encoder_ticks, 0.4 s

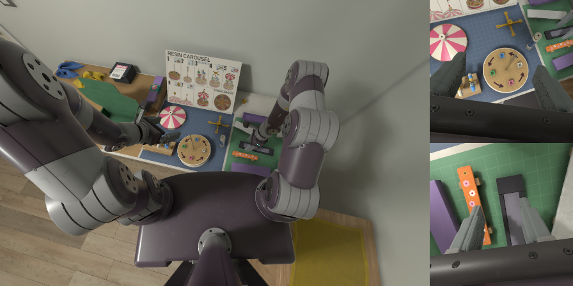R joints 12 53 27 102 92 17 2, 372 -191 59, 3 29 -96, 96 -28 -6, 50. L joints 28 -7 31 143 102 39 14, 330 174 322, 54 -42 -73, -64 -76 -3, 94. Torso joints 854. Base. Camera 2 -1 888, 42 -1 -91, -2 -100 0
2188,2652,2359,3210,3091,2240,2076,50,2364,1973,2406,3680,3203,2496,2207,94,854,0,0,2048

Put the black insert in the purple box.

2190,2637,2390,3188,3192,2265,1976,50,2364,1976,2408,3680,3207,2497,2201,94,855,0,0,2048
